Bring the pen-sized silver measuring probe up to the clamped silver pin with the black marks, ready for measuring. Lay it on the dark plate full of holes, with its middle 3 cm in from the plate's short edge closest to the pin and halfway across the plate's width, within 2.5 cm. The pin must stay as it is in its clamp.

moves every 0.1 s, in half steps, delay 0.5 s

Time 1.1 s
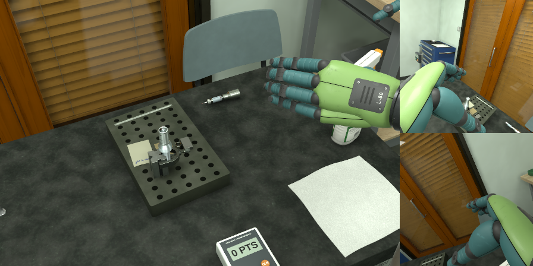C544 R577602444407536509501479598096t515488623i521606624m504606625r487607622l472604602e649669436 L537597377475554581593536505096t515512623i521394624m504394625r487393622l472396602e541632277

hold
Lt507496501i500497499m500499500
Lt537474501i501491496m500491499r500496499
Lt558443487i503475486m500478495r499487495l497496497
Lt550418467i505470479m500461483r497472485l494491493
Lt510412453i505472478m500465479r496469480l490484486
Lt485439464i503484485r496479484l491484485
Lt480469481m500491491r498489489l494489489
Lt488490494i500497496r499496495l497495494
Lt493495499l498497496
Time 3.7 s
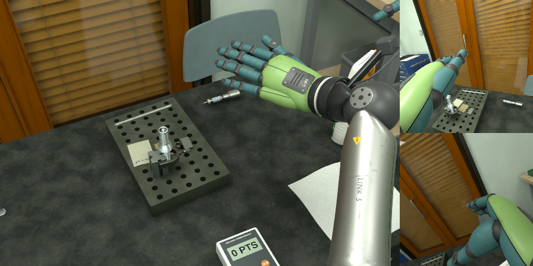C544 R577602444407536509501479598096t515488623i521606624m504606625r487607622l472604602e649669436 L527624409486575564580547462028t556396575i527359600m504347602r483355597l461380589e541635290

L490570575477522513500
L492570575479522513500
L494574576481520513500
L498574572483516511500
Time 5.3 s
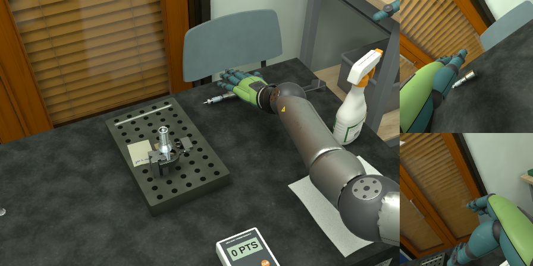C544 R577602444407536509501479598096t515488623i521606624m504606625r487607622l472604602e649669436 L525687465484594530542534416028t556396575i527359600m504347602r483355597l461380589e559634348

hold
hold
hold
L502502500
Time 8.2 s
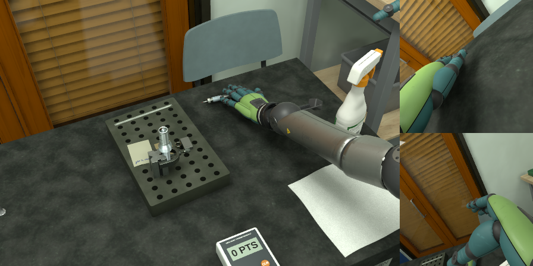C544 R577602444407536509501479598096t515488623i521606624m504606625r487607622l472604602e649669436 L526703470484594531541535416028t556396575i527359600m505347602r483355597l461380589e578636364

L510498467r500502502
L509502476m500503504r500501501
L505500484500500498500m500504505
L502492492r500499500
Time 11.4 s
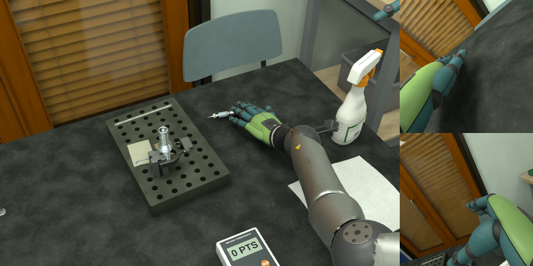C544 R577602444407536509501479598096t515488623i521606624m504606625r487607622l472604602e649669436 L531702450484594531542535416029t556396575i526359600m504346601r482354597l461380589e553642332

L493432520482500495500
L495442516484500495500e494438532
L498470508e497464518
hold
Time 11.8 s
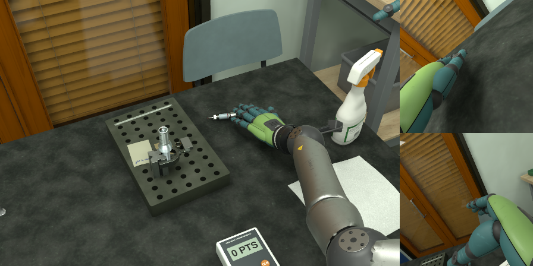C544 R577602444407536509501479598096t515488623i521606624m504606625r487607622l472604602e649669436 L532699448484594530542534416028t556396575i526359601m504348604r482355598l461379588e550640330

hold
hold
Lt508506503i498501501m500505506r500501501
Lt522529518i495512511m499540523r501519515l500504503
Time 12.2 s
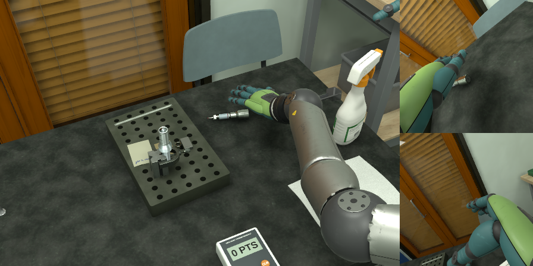C544 R577602444407536509501479598096t515488623i521606624m504606625r487607622l472604602e649669436 L531686451488598518543522412028t556396575i526359601m504347602r482355598l461379588e548627336

Lt516559536i491525518m500588512r504570520l505536516
Lt485584545i492527517m501597474r507598487l514572501
Lt446587533i494521511m502565453r506579452l517573470
Lt449559514r504535454l507544458
Lt465530501
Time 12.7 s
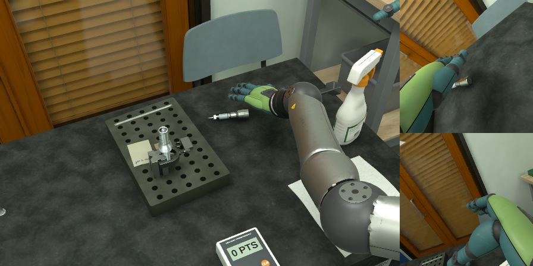C544 R577602444407536509501479598096t515488623i521606624m504606625r487607622l472604602e649669436 L531685451488598518543521412028t560399577i525361603m504350606r482356599l461379588e548625337

Lt487513497m501501494r501501493l504500489
Lt491500500i500502501m501500496r500499495l502499495
L496494500500502504500t495491500i500507502m500500497r500499496l501499497
L492488500498504508500t497488501i500511502
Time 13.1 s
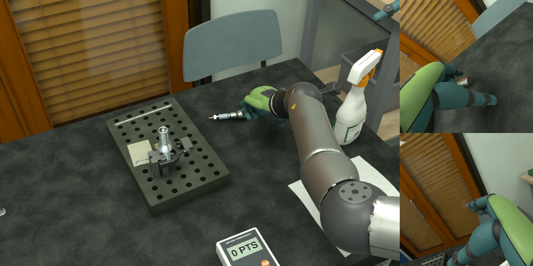C544 R577602444407536509501479598096t515488623i521606624m504606625r487607622l472604602e649669436 L531685451488598518543521412053t541492626i516393623m505455585r490459580l473459580e547625337

L486492505497508514500t499489500i500512501
L485498511495512518500t500490500
L487500517493514524500t500490499
L487500521493516528500t500489500i500505499
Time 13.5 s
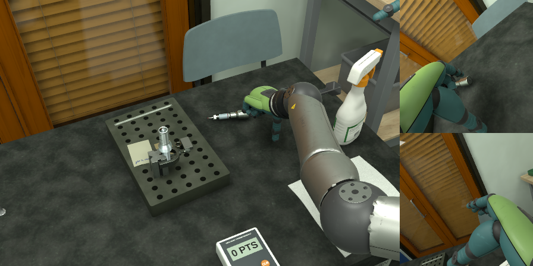C544 R577602444407536509501479598096t515488623i521606624m504606625r487607622l472604602e649669436 L531685451488598518543521412068t517509624i515395624m506456575r490460567l479462560e548625337

L489500525494516530500t500489500i500509500
L487498525494516530500t500491500i500510500
L491498524492518530500t500498500i500510500
L493498522492516530500t500499500i500504500
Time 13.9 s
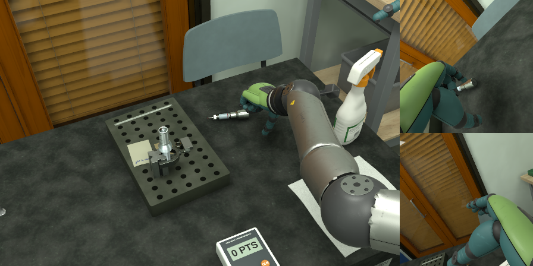C544 R577602444407536509501479598096t515488623i521606624m504606625r487607622l472604602e649669436 L528683452478596516534523409046t515494625i515410626m506457575r490460566l479461560e548624338

L495498524493516528500t500499500i500505500
L495498524495516526500t500493499i500508499m500500499r500500499l500500499e519512519
L495498520495514524500t500499500i500503500r500500499l501500500e519520515
L495502518495512520500i500501500r499500500e519522513
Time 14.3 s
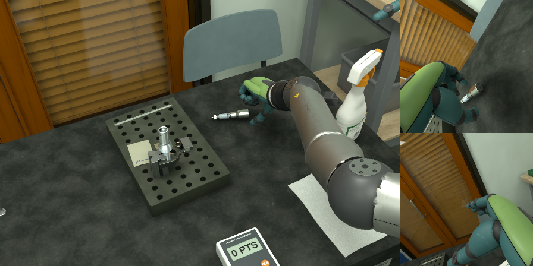C544 R577602444407536509501479598096t515488623i521606624m504606625r487607622l472604602e649669436 L524683458458590515517524404029t515482625i515419626m506457575r490460566l479461560e551622344

L497504516497510516500t500502500m500500501r500500501e517518513
L499506512497508514500e514516509
L498506508499506512500e512514507
L498506506499504510500e510512505
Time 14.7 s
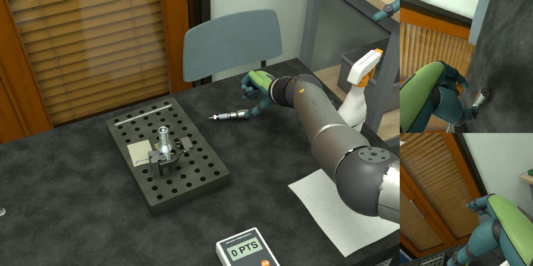C544 R577602444407536509501479598096t515488623i521606624m504606625r487607622l472604602e649669436 L522682463442580516500520402022t515479624i515427625m506457574r490460566l478461559e555622350

Le506510502
L500502500
hold
hold
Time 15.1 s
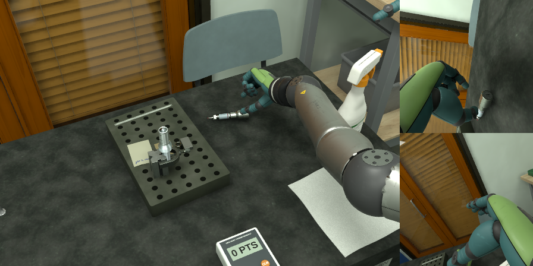C544 R577602444407536509501479598096t515488623i521606624m504606625r487607622l472604602e649669436 L521683466434573518491517402024t515480624i515426626m506457574r490460566l479461560e559626352

L500502500
L500506498500500498500
L500510496500500496500
L500510494500500496500
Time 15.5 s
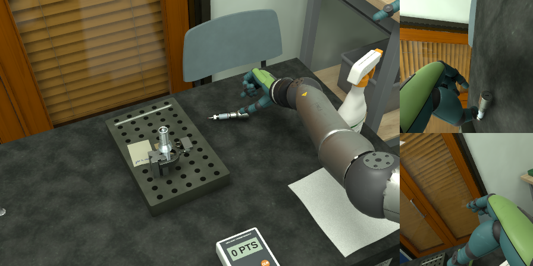C544 R577602444407536509501479598096t515488623i521606624m504606625r487607622l472604602e649669436 L521683467432571519490516402024t515480624i515426626m506457574r490460566l479461560e560628353

L500510494500498496500
L500510496500498496500
L500510496500500496500
L502508496500500496500
L500510494498498496500
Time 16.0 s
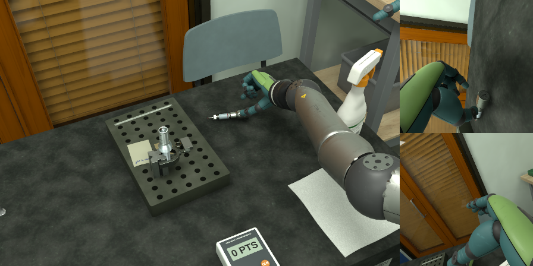C544 R577602444407536509501479598096t515488623i521606624m504606625r487607622l472604602e649669436 L521685466433572519490516402024t515480624i515426626m506457574r490460566l479461560e560629353

L500510496
L502512496500500496500
L500510498
L498510498
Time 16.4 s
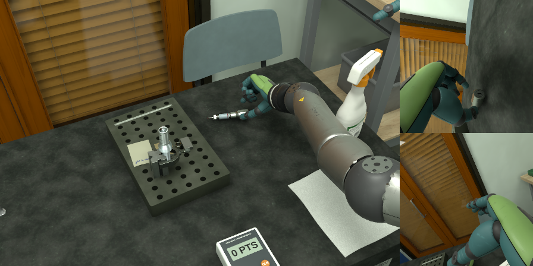C544 R577602444407536509501479598096t515488623i521606624m504606625r487607622l472604602e649669436 L521687465435574518491516402024t515480624i515426626m506457574r490460566l479461560e560630352

L500510500
L500510500
L500500500
hold
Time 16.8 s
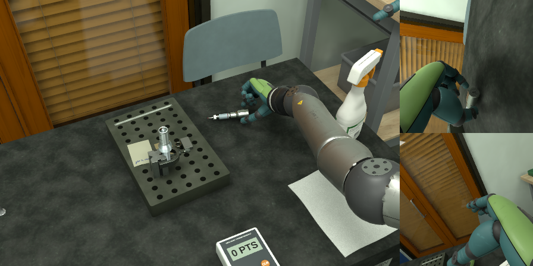C544 R577602444407536509501479598096t515488623i521606624m504606625r487607622l472604602e649669436 L521689464437576517492516402024t515480624i515426626m506457574r490460566l479461560e560630352

hold
hold
hold
hold
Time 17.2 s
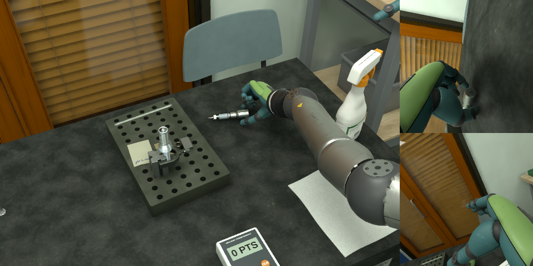C544 R577602444407536509501479598096t515488623i521606624m504606625r487607622l472604602e649669436 L522691464437576517492516402024t513480624i515426626m506457574r490460566l479461560e561631352

Lt501498501i500503500
L500502500t501495501i500506500
L500504500t500495500
Lt501494500i500506500
L500504500t501493500i500506500
L500504500i500506500
Lt502494499i500502499
Lt502494499
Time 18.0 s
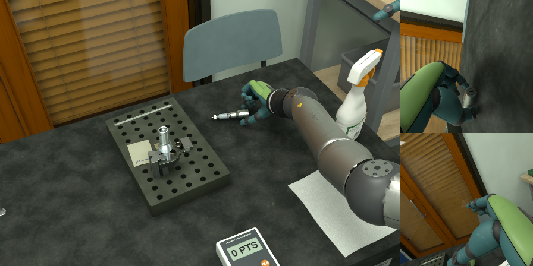C544 R577602444407536509501479598096t515488623i521606624m504606625r487607622l472604602e649669436 L521691464437576517492516402021t515479625i515429626m506457574r490460566l479461560e561631352

Lt502490497i501511497m500500499r500500499
Lt504475491i504527490m500500497r500500497l500500498
Lt506462482i507539480l500500497
Lt506467486i507533484m500500497r500500497l501500497
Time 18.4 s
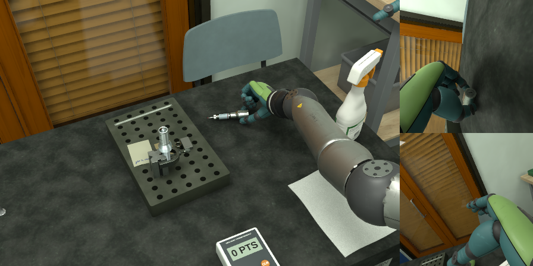C544 R577602444407536509501479598096t515488623i521606624m504606625r487607622l472604602e649669436 L521691464437576517492516402012t513473625i516435626m506457575r490460566l479461560e561632352

Lt505475491i505525490m500500497r500500497l501499497
Lt504481494i503520493m500500497r500500497
L500498500m500500497r500500497l500500498
L502486494500496502500m500500497r500500497l500500498
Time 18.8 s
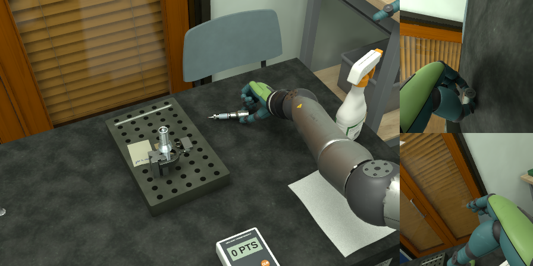C544 R577602444407536509501479598096t515488623i521606624m504606625r487607622l472604602e649669436 L521691464437576517492516402008t513470624i515437625m506457573r490460565l479461559e561632352

L503470488500492502500
L503454474500488502500m500500497r500499497l500499498
L502444460500486504500
L499438444498482506500t502478492i504522491m500500497l500499498
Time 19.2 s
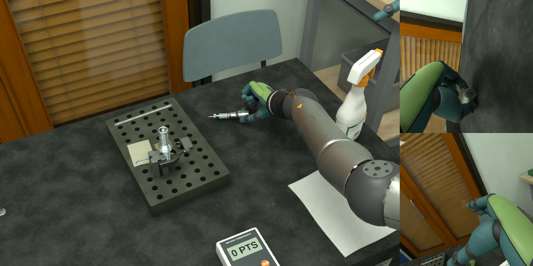C544 R577602444407536509501479598096t515488623i521606624m504606625r487607622l472604602e649669436 L521691464437576517492516402008t513470624i515437625m506456570r490460562l479460555e561632352

L496438430498478506500t502473490i505526489m500499498r499499499e457476450
L490440418498474506500t503469488i506530487m500499498l500499499e457474446
L482448413498474506500t503466485i506533484m500499499r499499499e463480444
L475456409498474506500t504462482i507536481r500498499e467484444
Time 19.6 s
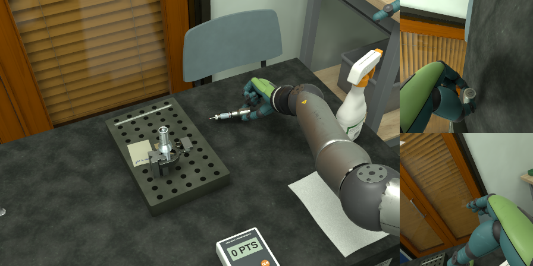C544 R577602444407536509501479598096t515488623i521606624m504606625r487607622l472604602e649669436 L522686461435575514497516401009t515471624i515438625m506456566r490460559l479460553e557630348

L467464406498472506500t505458479i508539477e471486443
L457478404496474506500t506459479e475490441
L449492408496476506500e479496441
L446508419498482504500t509460480e483500443
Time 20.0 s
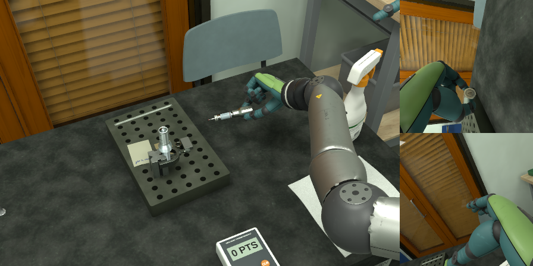C544 R577602444407536509501479598096t515488623i521606624m504606625r487607622l472604602e649669436 L521672445431572503512516402009t514471624i515438625m506456563r490459557l478459551e547626336

L442522429498488502500e487504443
L445532449e494508454
L450538462e496512466
L459538480500500502500e501514482
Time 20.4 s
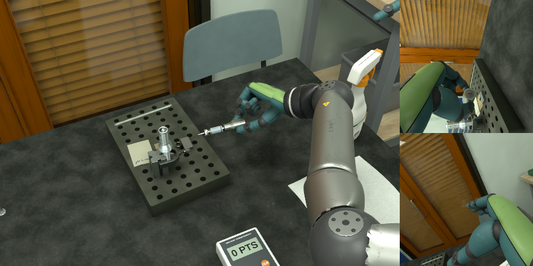C544 R577602444407536509501479598096t515488623i521606624m504606625r487607622l472604602e649669436 L514664424429569489530516406008t511470624i516438625m506455563r490457556l478459551e541623323

L470536494t510460479e504514496
L482530501
L488522505
L494512504
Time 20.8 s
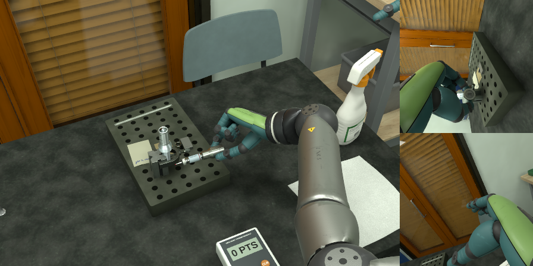C544 R577602444407536509501479598096t515488623i521606624m504606625r487607622l472604602e649669436 L502669409429568482538516409008t511469624i516438625m506455563r490457556l478459551e538624311

hold
Lt511460480
hold
L500500500
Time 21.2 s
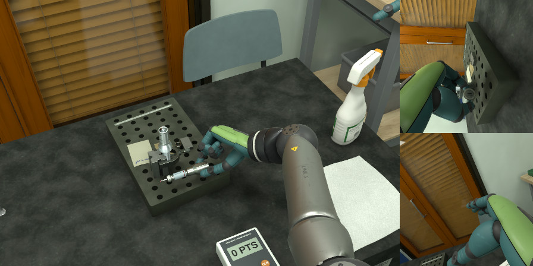C544 R576602444407536509501479598096t515488623i521606624m504606625r487607622l472604602e649669436 L495676406428567482538516409008t511469624i516438625m506455563r490457556l478459551e539627309

L500504502
L500508502
L500510502
L500510502
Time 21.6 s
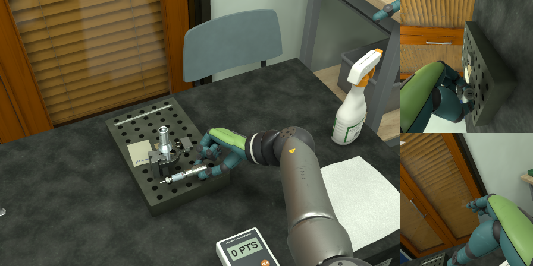C544 R577602444407536509501479598096t515488623i521606624m504606625r487607622l472604602e649669436 L494678407428567482538516409008t512469624i516438625m506455563r490457556l478459551e539628310

L500508502
L500508500t504459479
L500510500
L500498500
